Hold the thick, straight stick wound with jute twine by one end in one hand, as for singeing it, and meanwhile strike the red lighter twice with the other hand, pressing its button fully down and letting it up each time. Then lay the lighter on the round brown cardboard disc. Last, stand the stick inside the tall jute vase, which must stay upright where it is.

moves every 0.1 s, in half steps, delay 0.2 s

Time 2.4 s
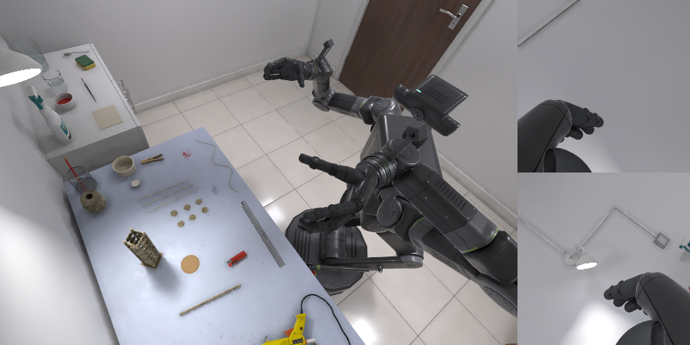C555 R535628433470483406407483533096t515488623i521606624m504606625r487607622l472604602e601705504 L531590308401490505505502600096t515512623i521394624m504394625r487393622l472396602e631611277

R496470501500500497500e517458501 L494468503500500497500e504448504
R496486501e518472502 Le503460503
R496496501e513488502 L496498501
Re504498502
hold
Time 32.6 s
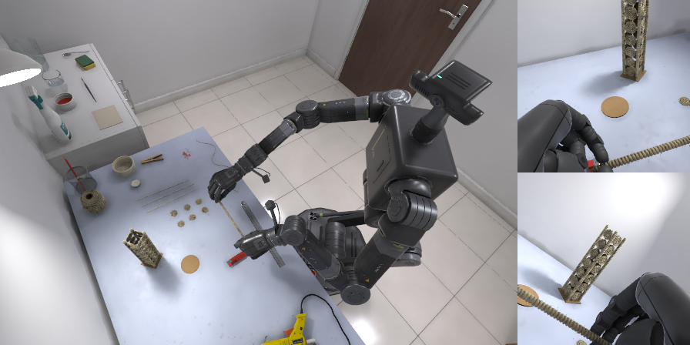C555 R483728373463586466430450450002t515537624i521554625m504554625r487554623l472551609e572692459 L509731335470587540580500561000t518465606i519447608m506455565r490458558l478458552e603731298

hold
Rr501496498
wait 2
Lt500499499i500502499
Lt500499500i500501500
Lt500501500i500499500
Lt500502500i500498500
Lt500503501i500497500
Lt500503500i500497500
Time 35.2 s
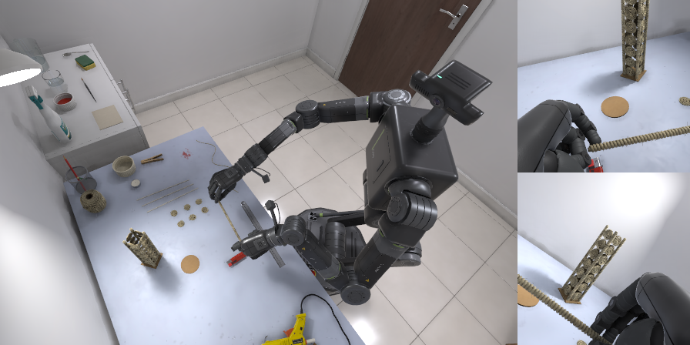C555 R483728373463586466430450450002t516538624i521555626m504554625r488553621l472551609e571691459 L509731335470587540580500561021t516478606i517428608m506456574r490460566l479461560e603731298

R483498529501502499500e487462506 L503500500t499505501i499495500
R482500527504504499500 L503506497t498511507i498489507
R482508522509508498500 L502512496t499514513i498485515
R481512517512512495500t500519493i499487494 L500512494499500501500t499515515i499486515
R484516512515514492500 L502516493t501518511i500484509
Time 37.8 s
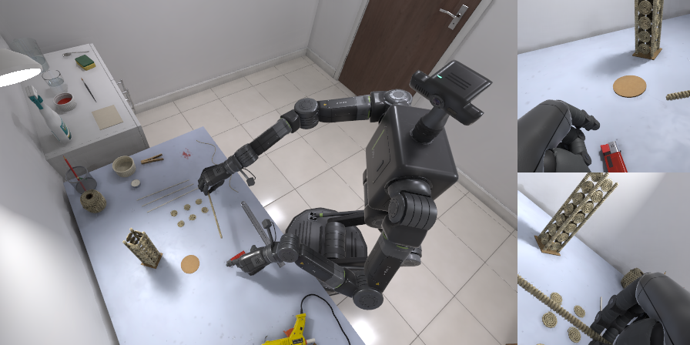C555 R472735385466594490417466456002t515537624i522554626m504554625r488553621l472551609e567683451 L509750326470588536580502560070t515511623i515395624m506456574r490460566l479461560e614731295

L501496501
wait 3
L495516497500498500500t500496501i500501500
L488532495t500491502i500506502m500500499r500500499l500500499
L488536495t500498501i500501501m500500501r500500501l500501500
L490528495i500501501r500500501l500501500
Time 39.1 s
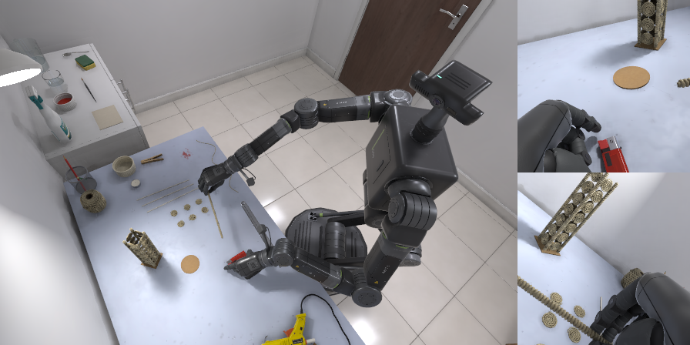C555 R472735385466594490417466456002t515538624i522554626m505554626r488553622l472551609e567683451 L506759325470588536579502561066t515508624i515398625m506456575r490460567l479461560e614733298

hold
hold
L501500501500500497500
L500500500502500496500t500497500i500505500
L500500500503500497500t500494500i500507500
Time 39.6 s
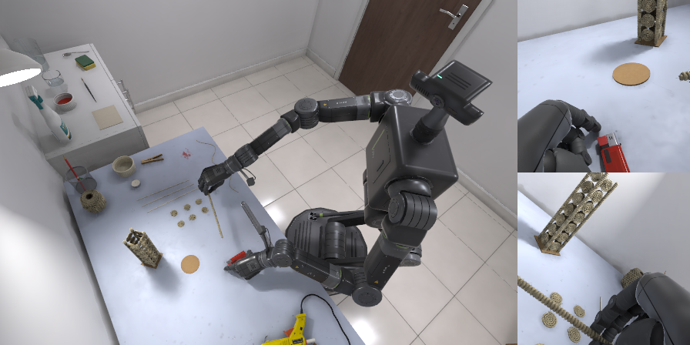C555 R472735385466594490417466456002t515538624i522554626m505554626r488553622l472551609e567683450 L506761325470588536579501561066t515508624i515398625m506456575r490460566l479461560e614733298

Li500506500
Lt500494500i500507500
Lt499494500i500508498
Lt499493500i500508496
Lt499493498i500506494
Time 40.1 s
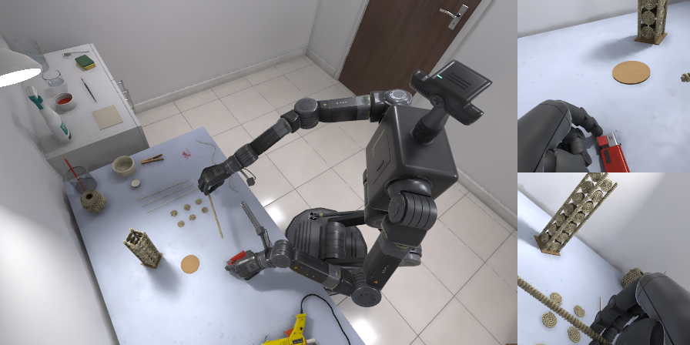C555 R472735385466594490417466456002t515538624i522554626m505554626r488553622l472551609e567683450 L505761324471588538579500561055t516502624i515408624m506456575r490460566l479461560e613732297

Lt499492501i500505502m500500499l500500499
Lt499488502i501511504m500500497r500500498l501500497
L501498501t499484502i501517504r500500497
Lm500500497r500500497l501499497
Li501516500m500500497r500500497l501500497
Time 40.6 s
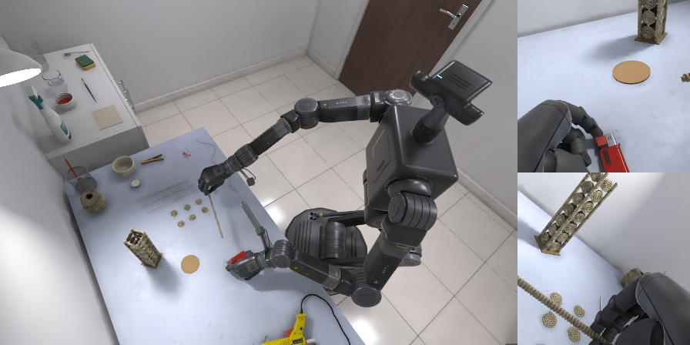C555 R472735385466594490417466456002t515538624i522554626m505554626r488553622l472551609e567683450 L505761324472588538579499561051t517500625i515410624m506456572r490460564l479461558e613732297

Lt499484500m500500497r500500497
Lm500500497r500500497l500500498
hold
Lm500500497r500499497l500500498
L501498501
L501494501m500500497l500499498
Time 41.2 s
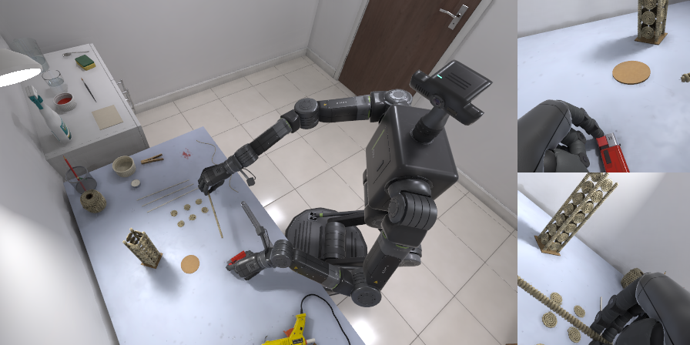C555 R472735385466594490417466456002t515538624i522554626m505554626r488553622l472551609e567683450 L505761324472588538579499561051t516500624i515411625m506456567r490460559l479460554e613732297

L501488501501500499500
Rt501519493m500497498r500496498 L501482504504500496500m500499497r499499499
L500476506510498491500
L498476507520498480500l500499499
L498478507525498474500r500499499
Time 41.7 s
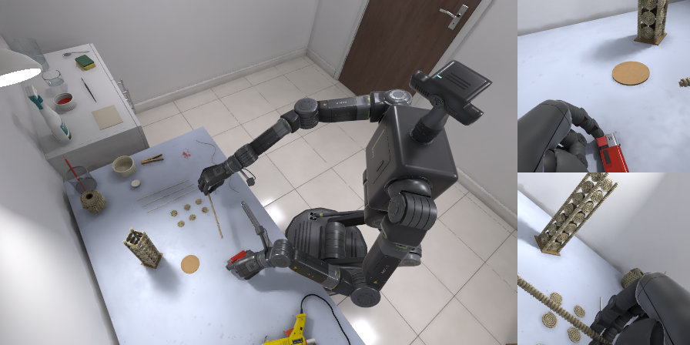C555 R472735385466594490417466456002t516538624i522554626m505554625r488553621l472551609e567683450 L505758325474588541579494561051t515499624i515411625m506455563r490459557l479459552e611732297

L498482510528498472500
R501498501 L498486510528496472500
L498486510530496473500e460488501
L499490511530498473500
L498492510527498473500
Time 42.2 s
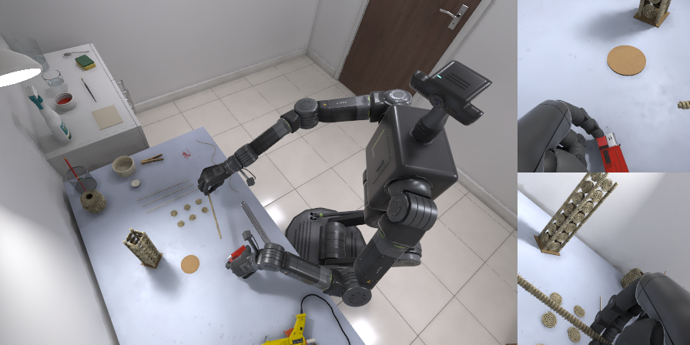C555 R472735385466594490417466456002t516538624i522554626m505554625r487553621l472551609e567683450 L505754328493579561572462558051t515499624i515411625m506455563r490458556l478459551e601729297

L498496510527498473500
L499498511528498472500
L501498507524498479500
L501496504
L503498503503500497500t501484501r500499499
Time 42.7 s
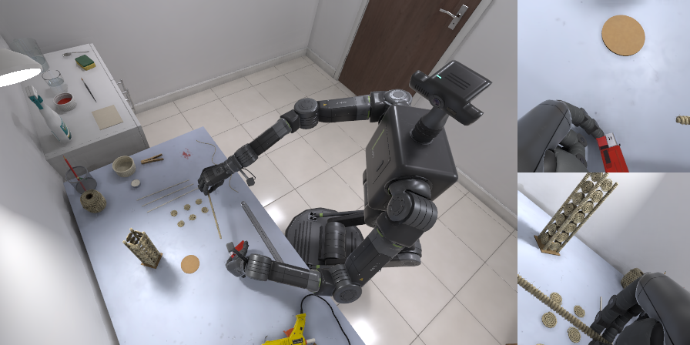C555 R472735385466594490417466456002t516538624i522554626m505554625r487553621l472551609e567683451 L505753331508562578559434546051t515499624i515411625m506455563r490458556l478459551e593727299

hold
hold
L495508494t502480500i501519499
L485520486t503469498i502530496m500500501r500500501
L480528483t502464497i502534495
L480534483t502461496i502530495
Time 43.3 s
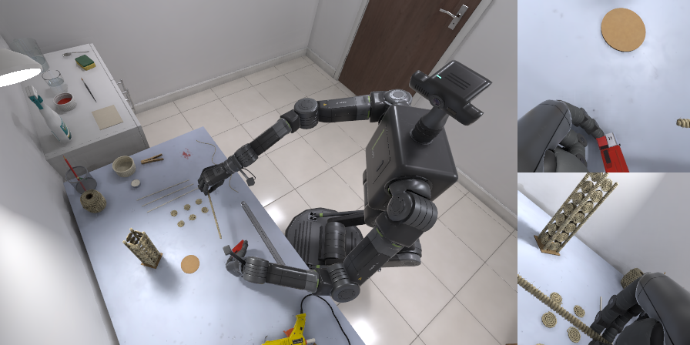C555 R472735385466594490417466456002t516538624i522554626m505554625r487553621l472551609e567683451 L504754330509560579558432545051t516500625i516412625m506455563r490457556l478459551e591726300

L482536483t501460497i502524496m500500499r499500500
L488538487t500457498i502523496
L495536491
Rt499519492m500498499 L497532494
hold
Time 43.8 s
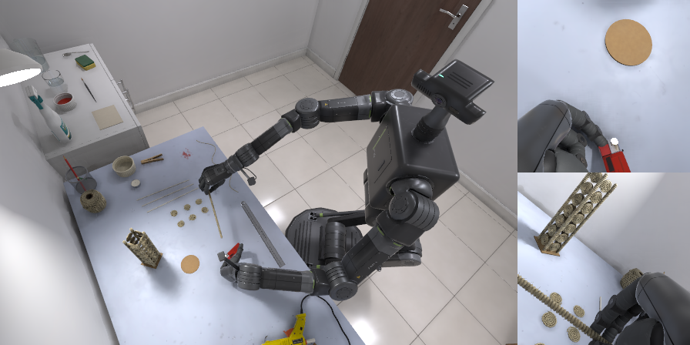C555 R473734385466593490417465456002t516538624i522554626m505554625r487553621l472551609e567683450 L500757327508560579560433545054t517511623i517427624m506455563r490457556l478458551e588725300

hold
hold
L514512506t501458501i500507499r500499499
L525496515t501464502i499502500
L530486521t501469502i499502500
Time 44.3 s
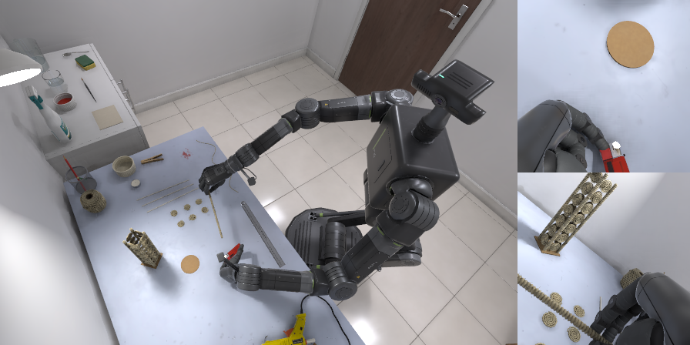C555 R473735385466594490417465456002t515538624i522554626m505554625r487553621l472551609e567683450 L499758327507561579559434545056t515513622i517429623m506455562r489457556l478459551e589725300

L530480521t502477502i499504500
L525482518t502484502i499506500
L516486512t501487502i499508500
L508490506t500489501i500508500
R501498501 Lt499490501
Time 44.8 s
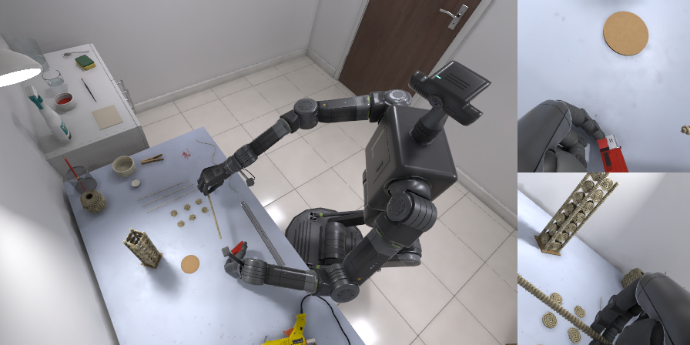C555 R472735385466594490417466455002t515538624i522554626m505554625r487553621l472551609e567683451 L504754331508561579558433546053t515502624i516413625m506455562r490457556l478458551e592727300

Li501508500
L501498501t499491501i501508500
hold
L499504499t500485501i501519499m500500502r500501501l501500501
L490514492t501474500i502531496r500501502
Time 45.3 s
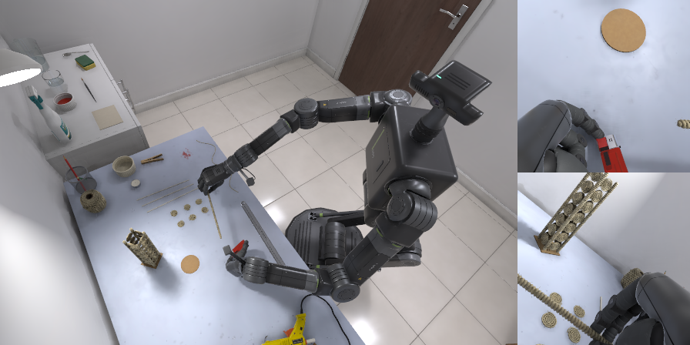C555 R472735385466594490417466456002t515538624i522554626m505554625r487553621l472551609e567683450 L505753331509561579558432545053t513501624i516411625m506455562r490457556l478458551e592727300

L484524488t502467498i503537493m500500501r500500501l500500501
L480528483r500500499
L482532483t502463498i502527494m500500499l500500499
L484534485t502460498i501523495r500500499
R500500500t500518493i498486494 L491534490t504456498
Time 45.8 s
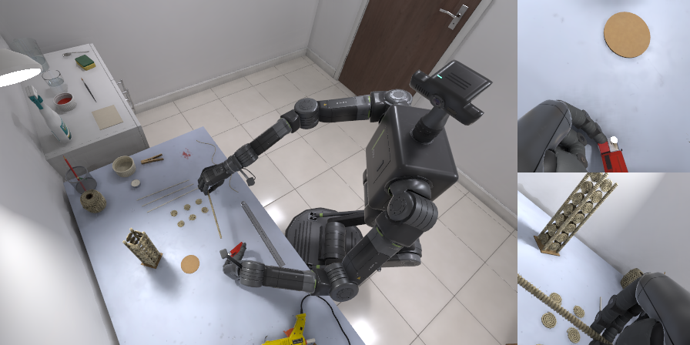C555 R472735385466594490417465456002t515538624i522554626m505554625r487553621l472551609e567683450 L501757328508560579559433545052t513506623i518423624m506455564r490457557l478459552e589725300

L496532493
hold
hold
hold
L512512505t504460501i499509499m500500499r500499499
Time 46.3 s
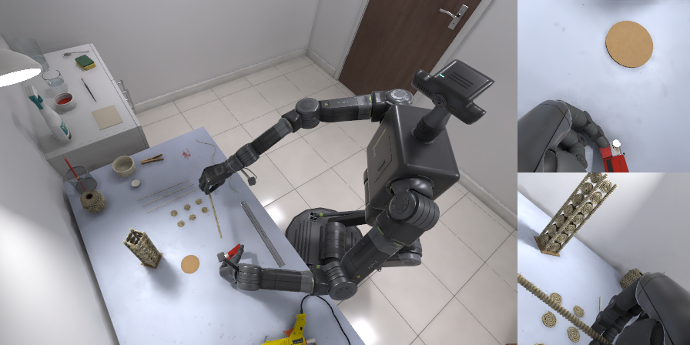C555 R473734385466593490417465456002t515538624i521554626m505554625r487553621l472551609e567683450 L499758327507561579560434545054t512511622i518428623m506455563r490457556l478459551e588725300

L523496514t503465502i498504500
L529486520t504470502i498503500
L531480523t503478502i498505500
L527482518t502484502i498506500
L516484512t500487501i499508500
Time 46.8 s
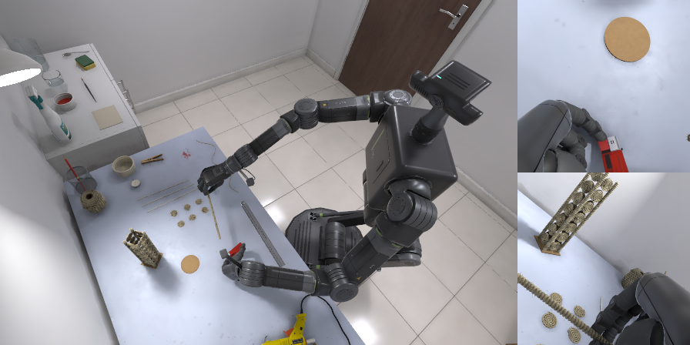C555 R471735384466594491417466455002t515538624i521554626m505554625r487553621l472551609e567683450 L503755330508561579558433546053t514503624i517414625m506455562r490457556l478459551e591727300

Lt499489501i500508500
Lt499490501
Lt499491501i501508500
hold
Lt499491501m500500501
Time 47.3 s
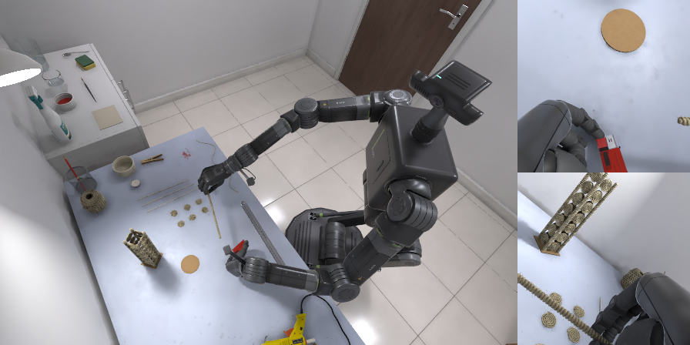C555 R472735385466594490417466456002t515538624i521554626m505554625r487553621l472551609e567683451 L505753331509561579558432545053t513502624i516412625m506455562r490457556l478459551e592727300

R504498504496504496500t499517494i499487495m500499500 L500486500496502504500t499488501i501514500r500500501
R508496509491512490500t498515494i499488495 L492466500488506514500t500486501i501517499
R509494513487518485500t498515495 L473460494482508522500i501517499
R511494515485520484500t499514495i500489496r501497499 L448472487479510524500
R511494515487520482500 L429484481477510526500i500514500r500500499
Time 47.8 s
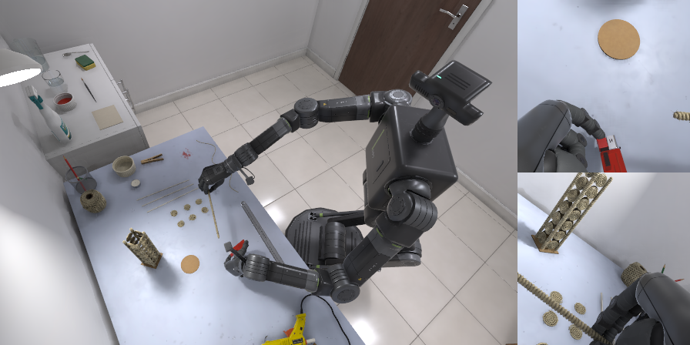C555 R473735386471595488412469463002t514538624i520555626m505554625r487553621l472551609e567683452 L502749330506566574564440548052t511502624i517413625m506455563r490457556l478459551e591726299

R512496513487520482500 L423490480477512526500
R512494513485520484500t499514495 L423492480477512529500
R512494513485520484500 L425490479477510529500t500485501i501516499m500500499
R511494515485518484500 L425490479477510529500
R512494516485518481500 L423490480477510529500
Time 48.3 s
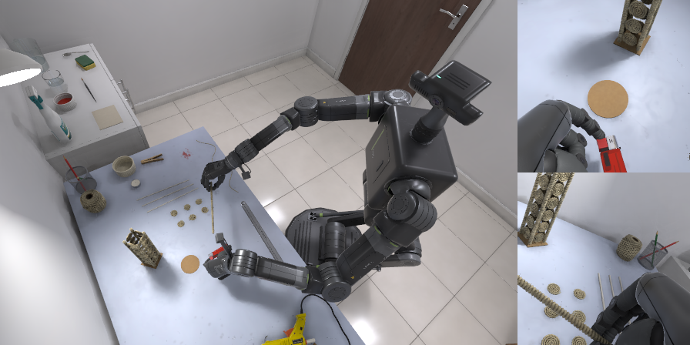C555 R475734389483596479404479483002t514537624i520555626m505554625r488553621l472551609e568684454 L483747324496580560580466550052t511501624i516413625m506455563r490457556l478459551e581720299

R512494516485520481500 L425496482477510529500i500513499
R512494513485520484500 L425500482477510529500
R512494513485520484500 L437516484480508523500
R513496515487520482500 L461536489488506516500i501515499
R509496513489514485500 L483540496494502508500
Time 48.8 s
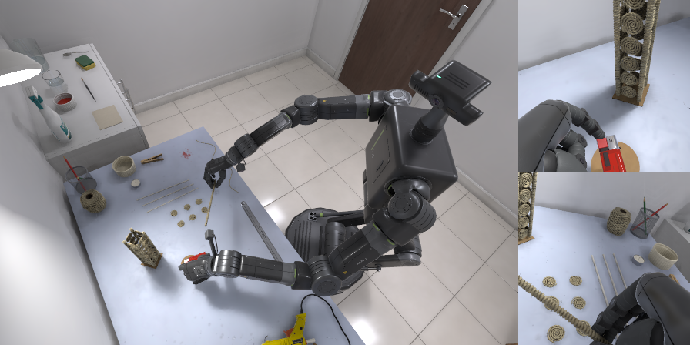C555 R478733392493595469400494502002t514537624i520555626m505554625r488553621l472551609e568684457 L463748318482588545589495545052t510501624i516413625m506455562r490457556l478459551e572714303

R507496507495508494500 L497522500
hold
hold
Rt500513495r500498499
L501500501
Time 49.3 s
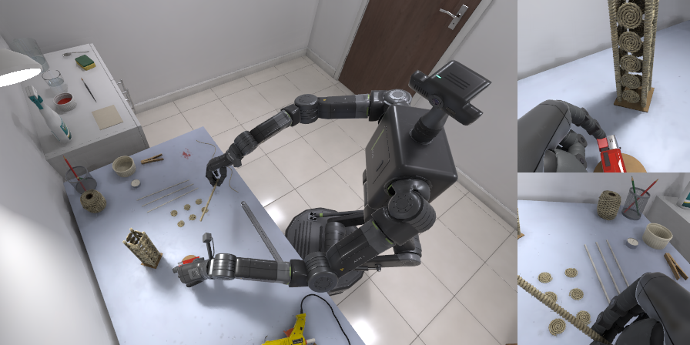C555 R479733393497594465400500509002t514537624i520555626m505554625r488553621l472551609e568684458 L460753318480588543590499544052t510501624i517413625m506455562r490457556l478459551e571715305

L501512504500500497500
L500524506502500496500
L501524504
L501516501
L501510501
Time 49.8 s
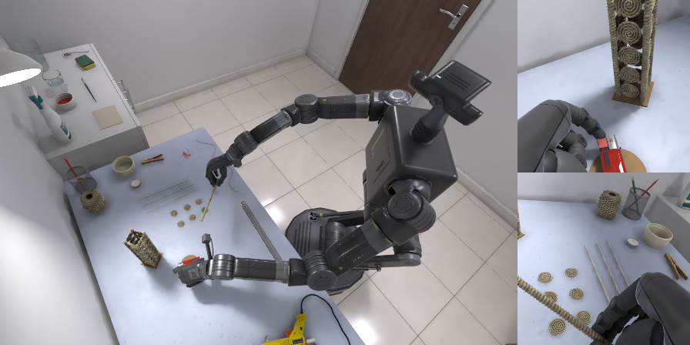C555 R479733393497594465400500509002t514537624i520554626m505554625r488553621l472551609e568684457 L460757318481588544590497544052t510501624i517413625m506455562r490457556l478459551e570714306

L501508501500500500500t501489501i500510500
L503504503t500496500i500504500
Lt500501500i500500501
Lt500501500i500499501
Lt500501500i500499501
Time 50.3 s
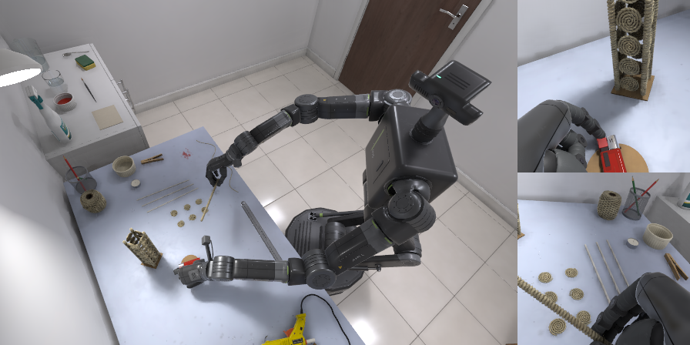C555 R479733393497594465400500509002t514537624i520554626m505554625r488553621l472551609e568684457 L460760318482588544590497544054t510503624i517412625m506455562r490457556l478459551e570715307

Lt500502500i500498500
Lt501505500i500493500m500500502r500501501l500501501
Lt503508499i499490500m500501506r500501502
Lt504506500i499490500m500502507r500502506l500501504
Lt504502500i499493499m500501507r500501504
Li499497499m500500506r500501507l501501506
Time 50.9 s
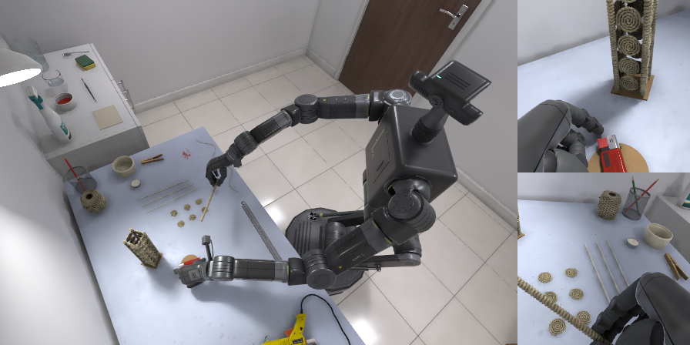C555 R479733393497594465400500509002t514537624i520554626m505554625r488553621l472551609e568684457 L460760318482588544590497544068t512511623i516400626m506457568r490458558l478460552e570715307

Li499498499r500501505
Lr500501503l501501504
Lm500500501r500500502
hold
hold
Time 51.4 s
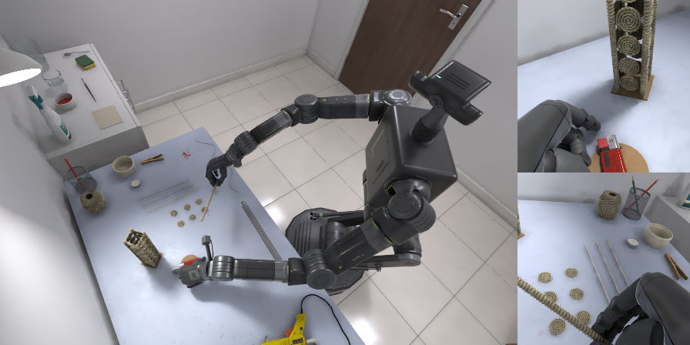C555 R479733393497594465400500509002t514537624i520554626m505554625r488553621l472551609e568684457 L460760318482588544590497544069t515511623i515396624m506457574r490460566l479461559e570715307

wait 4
L503494500
L503476503499502501500
L504456504493504504500
L508432512485510511500
L513420518479516516500
Rt501513496i500490496m499499499 L516418526476518519500
L519422534475520520500
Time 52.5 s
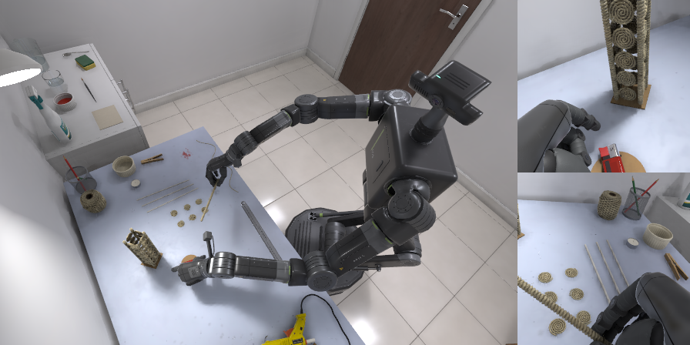C555 R479733393497594465400500509002t514537624i520554626m505554625r488553621l472551609e568684458 L461750319479590538592504540069t515511623i515396624m506457574r490460566l479461559e573715304

L522434539473520521500
L523442544473520521500
L527452548475518520500e516504485
L530454551473518521500
L531458553473520521500
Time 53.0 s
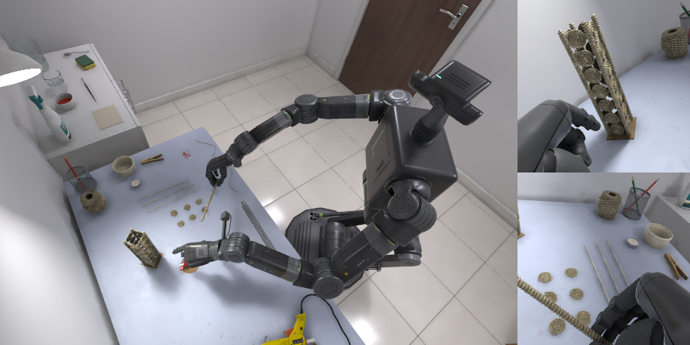C555 R479733393497594465400500509003t515537624i520554626m504554625r488553621l472551609e568683457 L465733328468592522594528521069t515511623i515396624m506457574r490460566l479461559e577717300

L531460555475520520500
L530460554475520520500
L530462554473520521500
L531462553473520521500
L531462553473520521500
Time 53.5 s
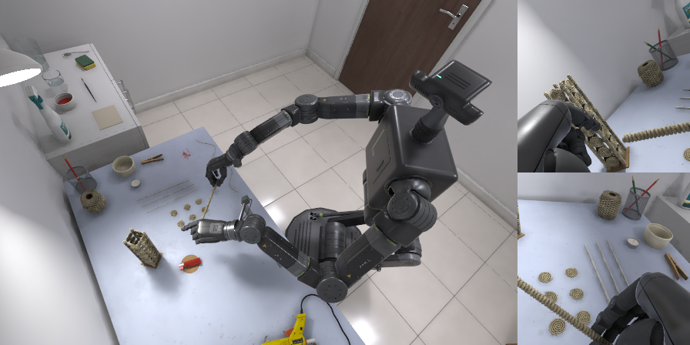C555 R479733393497594465400500509003t515537624i520554626m504554625r488553621l472551609e568683457 L472723340453588507588547496069t515511623i515396624m506457574r490460566l479461559e580718298

L530464551475518520500
L529468547478516517500
L518480529487510512500
L508490512
hold
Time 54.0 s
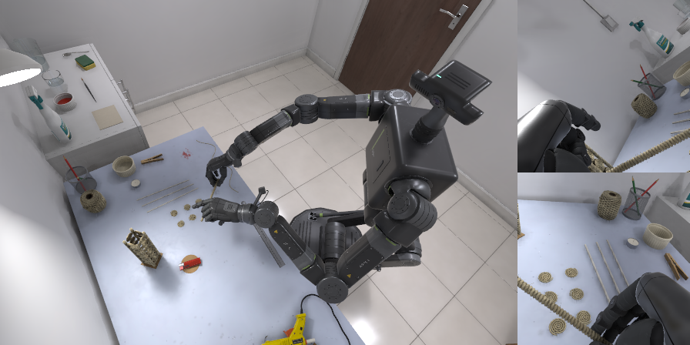C555 R479733393497594465400500509003t515537624i520554626m504554625r488553621l472551609e568683457 L478715352439579497577558472069t515511623i515396624m506457574r490460566l479461559e581719298

hold
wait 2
Li501499500m499500507r500501502
Li503499500m499493526r500503515l501502509
Lt500501500i505499500m498468545r497485543l500496531
Li503499500m500445542r496449552l496469547
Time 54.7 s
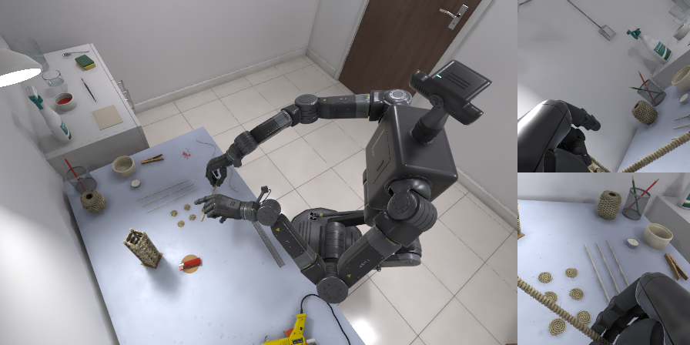C555 R479733393497594465400500509003t515537624i520554626m504554625r488553621l472551609e568683457 L479714353438579497576558471069t515511623i516395624m506457578r490460568l479461560e581719298

Lt500501500i501501501m502448525r496434536l493439534
Lm498470505r500455513l492440510
Lm499485499r501477499l497464494
Lm498492499r501491498
L501498501t500497501i500504501m499505500r500501499l501509504
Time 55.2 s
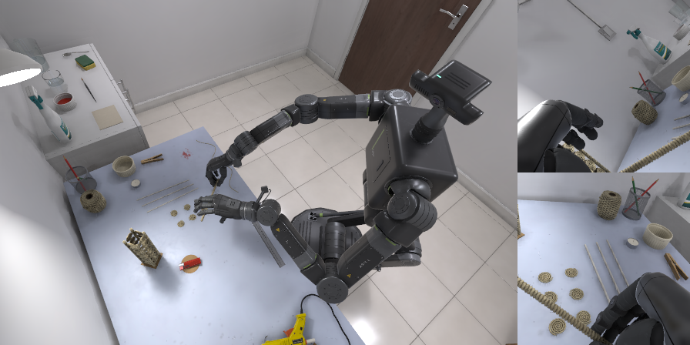C555 R479733393497594465400500509003t515537624i520554626m504554625r488553621l472551609e568683457 L479714353438579497576558471096t515512623i521396625m505400626r487400623l472403606e581719298

L499500501t500491501i500509500m500512500r500510500l500508504
L496504501t500486501i500510500m500512500r500512500l500507504
L496506501497500500500t500487500i500508499m500511500r500511500l500507502
Rt499513495 L496506501t500489500i500509500m500512500r500511500l500509502
L496506501t500488500i500512500m500512500r500512500l500512501
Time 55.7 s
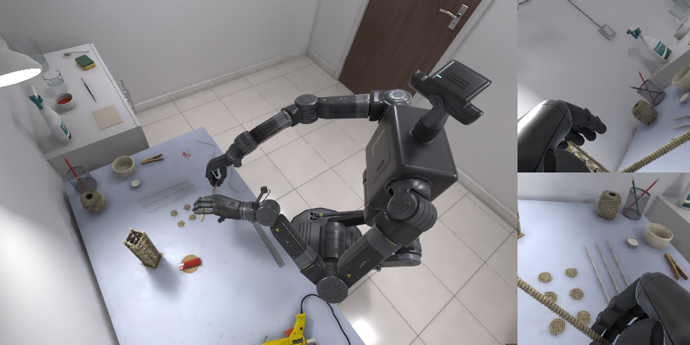C555 R479733393497594465400500509003t515537624i520554626m504554625r488553621l472551609e568683457 L478715353438579497576558471078t515500625i521407626m504407625r487406622l472405607e581719298

L497504503t500487500i500511500m500512500r500511500l500508499
L499504501500498500500t500489500i500511500m500512500r500512500
L499502501t500490500i500512500m500512500r500512500l500507499
L499504501t500491500i500512500m500510500r500512500l500511500
L499502501t500490500i500506500m500505500r500506500l500505500
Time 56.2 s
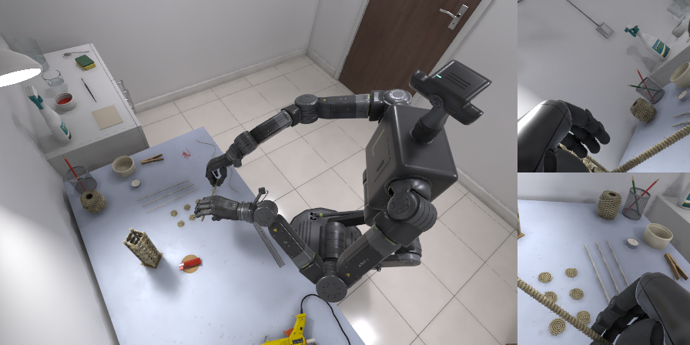C555 R479733393497594465400500509003t514537624i520554626m504554625r488553621l472551609e568683457 L476717353439579495576558471043t515483624i521423626m504426625r487424622l473422609e581719299

L499502501t500497500i500505500m500503500r500504500l500505500
L499500501499500501500t500496500
L499500501t500498499i500503499m500502499
L499502501t500499500i500501500m500501500
L499502501t500499500m500499500
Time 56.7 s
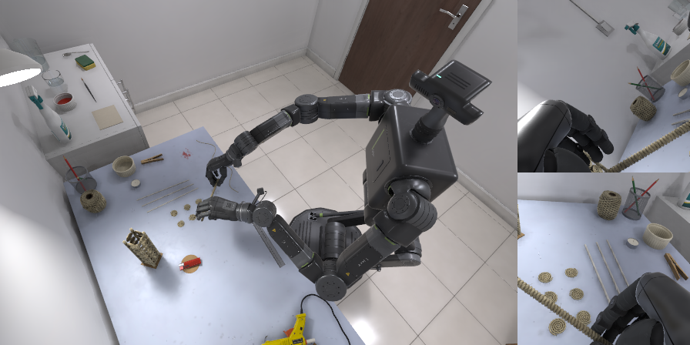C555 R479733393497594465400500509003t514537624i520554626m504554625r488553621l472551609e568683457 L475718352438579495576558470025t515474625i521434626m504434625r487434622l473431609e581720300

L499502501m500499500
L499502501
L499502501m500501500
L499502501
L499502501
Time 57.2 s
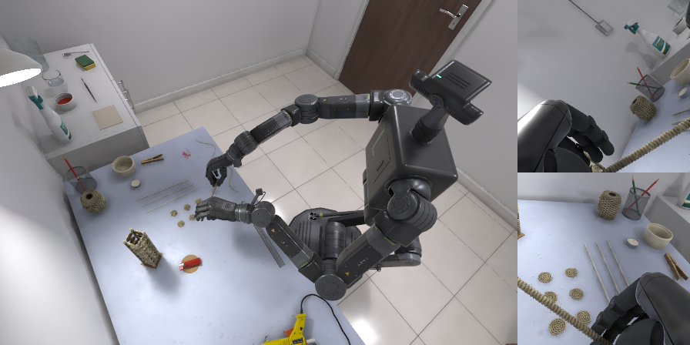C555 R479733393497594465400500509003t514537624i520554626m504554625r488553621l472551609e568683457 L474719352438579495576558470023t515472624i521435626m504434625r487434622l473432609e581720300

hold
L500500500
L499502501
L499502501
hold
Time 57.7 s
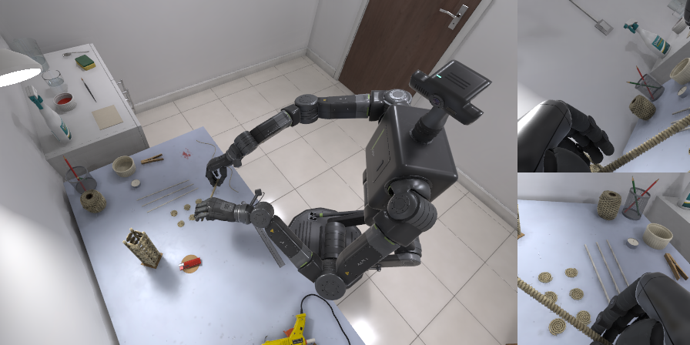C555 R479733393497594465400500509003t514537624i520554626m504554625r488553621l472551609e568683457 L474720352438578495576558470022t515472624i521435626m504435625r487434622l473432609e581720300

hold
L503496500
L503496500500498500500t500497500i500504500m500503500r500504500l500503500
L503496500t500495500i500506500m500505500r500506500l500505500
L504496502t500495500i500506500m500505500r500506500
Lt500495500i500507500m500505500r500506500l500505500
Lt500496500i500507500m500505500r500506500l500505500
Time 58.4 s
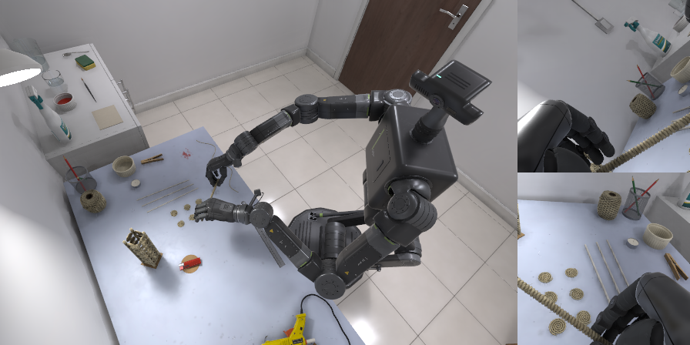C555 R479733393497594465400500509003t514537624i520554626m504554625r488553621l472551609e568683457 L473721352438579494576558471015t515469624i521439626m504439625r487438622l472435609e581720301

Lt500496500i500507499m500505500r500506500l500505500
Lt500495500i500506499m500505500r500506499l500505500
Lt500500499i500502499m500505500l500505500
Lt500495499i500504499m500501500r500505500l500507500
Lt501487495i500507497m500501498
